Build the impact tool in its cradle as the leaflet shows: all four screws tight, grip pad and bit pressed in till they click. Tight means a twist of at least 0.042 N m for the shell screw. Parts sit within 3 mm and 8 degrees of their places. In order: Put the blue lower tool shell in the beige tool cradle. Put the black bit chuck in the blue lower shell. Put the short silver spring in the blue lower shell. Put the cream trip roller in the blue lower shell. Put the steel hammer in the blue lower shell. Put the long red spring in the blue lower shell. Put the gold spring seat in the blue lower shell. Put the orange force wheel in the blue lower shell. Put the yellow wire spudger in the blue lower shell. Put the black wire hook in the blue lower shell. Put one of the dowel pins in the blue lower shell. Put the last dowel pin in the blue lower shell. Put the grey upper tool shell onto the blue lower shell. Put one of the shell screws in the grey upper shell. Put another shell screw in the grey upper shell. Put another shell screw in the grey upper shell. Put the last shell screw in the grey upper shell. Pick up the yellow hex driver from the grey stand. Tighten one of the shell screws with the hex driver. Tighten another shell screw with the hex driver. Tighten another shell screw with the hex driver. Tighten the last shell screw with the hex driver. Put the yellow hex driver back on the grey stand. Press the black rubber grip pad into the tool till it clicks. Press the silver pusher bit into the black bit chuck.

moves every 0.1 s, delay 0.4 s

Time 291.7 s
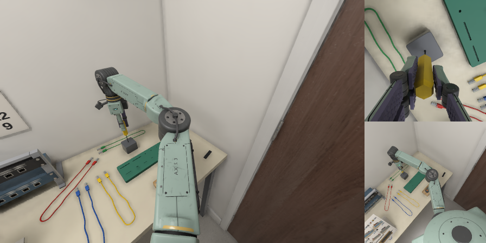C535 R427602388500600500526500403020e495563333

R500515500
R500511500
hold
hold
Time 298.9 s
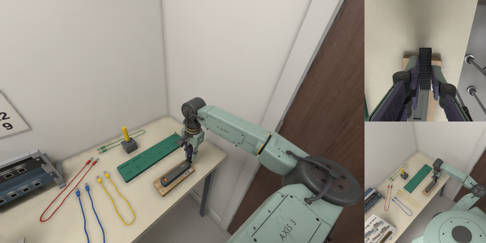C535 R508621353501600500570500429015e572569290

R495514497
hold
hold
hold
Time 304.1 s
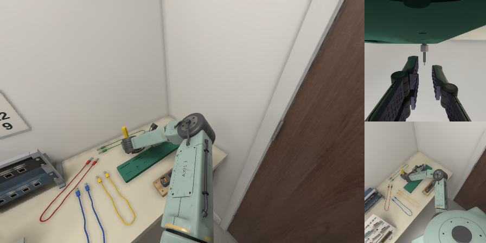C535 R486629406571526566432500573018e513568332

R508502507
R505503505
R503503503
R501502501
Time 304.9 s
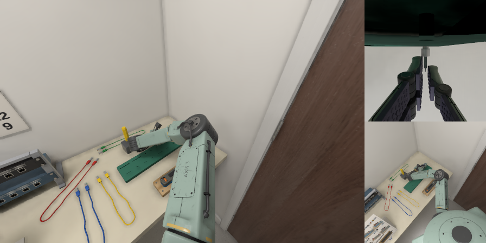C535 R490630410571526566432500573007e515569332

R500502500
hold
hold
hold
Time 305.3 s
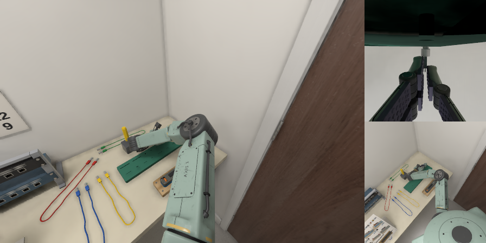C535 R490630410571526566432500573004e515569332

hold
R500489500
R501477498499500502500
R509469490493500509500
R518472480485500516500
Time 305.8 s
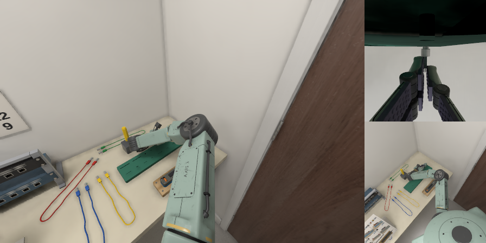C535 R490630410571526566432500573003e515569332

R527486471477500524500
R531500465472501529500
R533507462471501531500
R532508461471501531500
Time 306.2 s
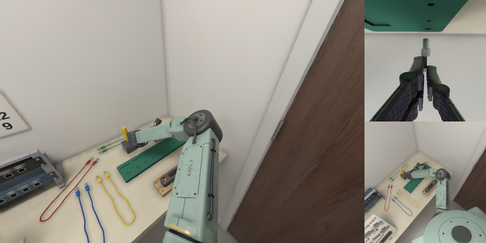C535 R492621407568536564432499573003e525559327

R532507461471501532500
R531507461470500532500
R532507461469500532500
R529508463471501530500
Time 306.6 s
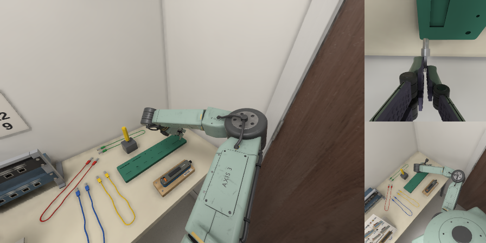C535 R503620394548576545432500574003e546556315

R523515471477501524500
R516523480484500516500
R508525490492500508500
R503522496497500503500
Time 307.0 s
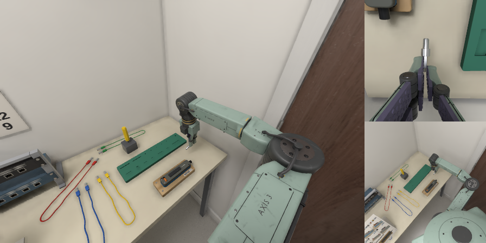C535 R518623376501600502433499574003e567568298

R501513499
R500505500
hold
hold
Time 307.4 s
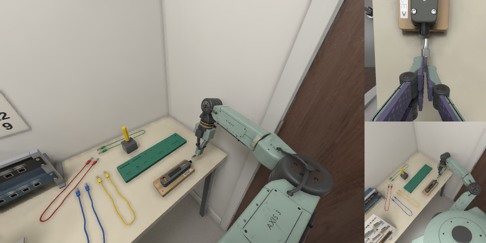C535 R523630368481597483434500575003e570576295

hold
R498500498
R496499497
R496499496
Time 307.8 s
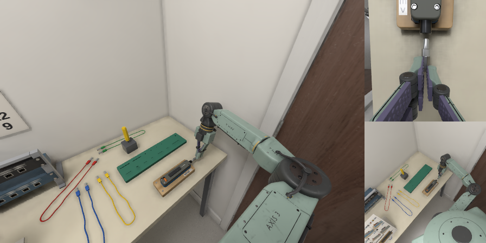C535 R523634368481597483434500575003e570578295

R496499496
R496500496
R496500497
hold
hold
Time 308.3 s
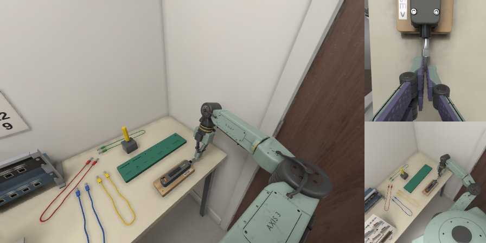C535 R522634367481597483433500575003e571578295

hold
R499500499
R497500498
R495500496
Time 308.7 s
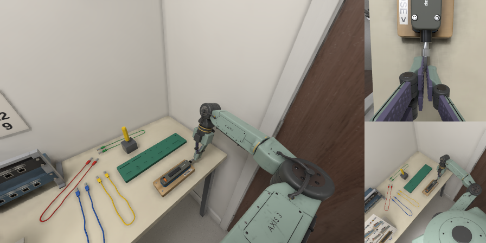C535 R521633366481597483434500575003e571578294

R494500495
R493500495
R492500495
R492500494
R491501494
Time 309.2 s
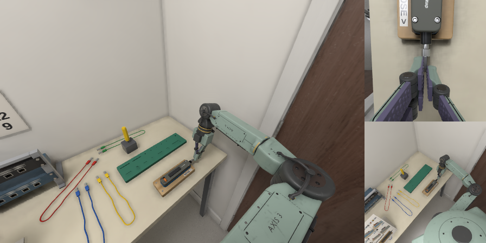C535 R521633365481597483434500575003e571578294

R500500500500500500500
R499500501499499501500
hold
R499500500499500501500
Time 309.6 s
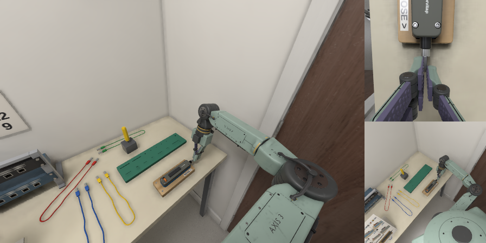C535 R520633364482597484434500575003e571577293

hold
hold
R498500500500500501514
R498501500499500501510
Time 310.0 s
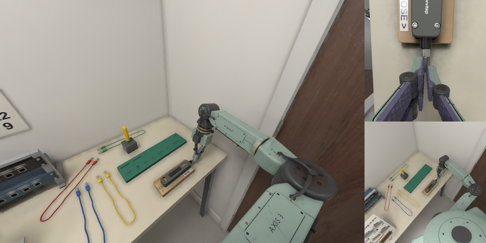C535 R520633365482597484433500575003e571577294

hold
hold
R499499499
R501492500
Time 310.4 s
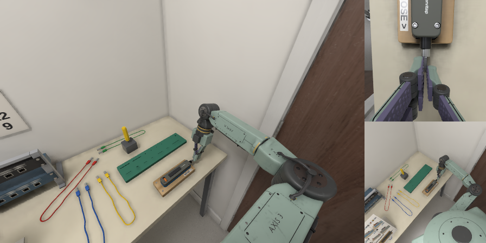C535 R520633365481597483434500575005e571578294

R502482502500500500540
R503470503500500500540
R503462502500500500540
R501458501500500500538
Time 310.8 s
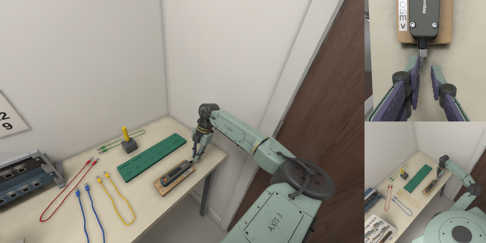C535 R520633365481597483434500575016e571578294

R500458500e494473501
R500466500e494472499
R500474500e495477498
R500486500e497488499
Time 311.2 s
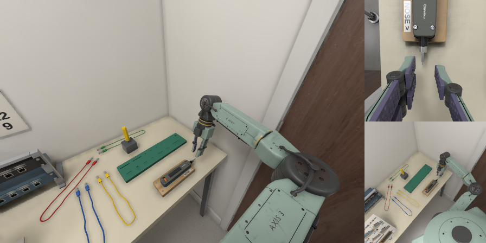C535 R521622366481597483434500575030e570572295

hold
hold
hold
hold
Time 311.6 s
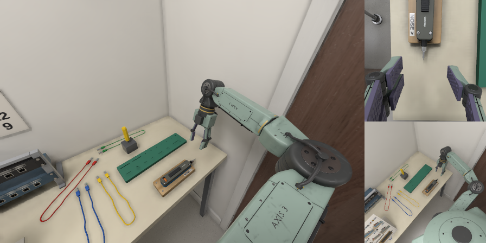C535 R521607366481597483434500575061e568561294

hold
hold
hold
hold
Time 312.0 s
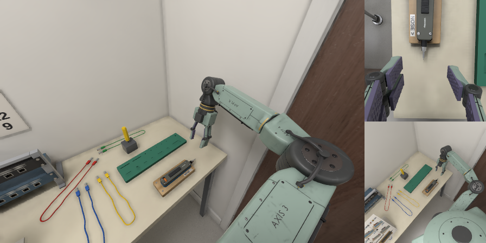C535 R521606366481597483434500575061e568560294

hold
hold
hold
hold
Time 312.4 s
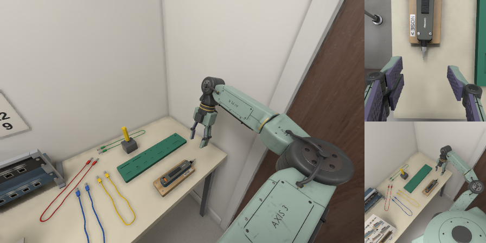C535 R521606366481597483434500575061e568560294

done
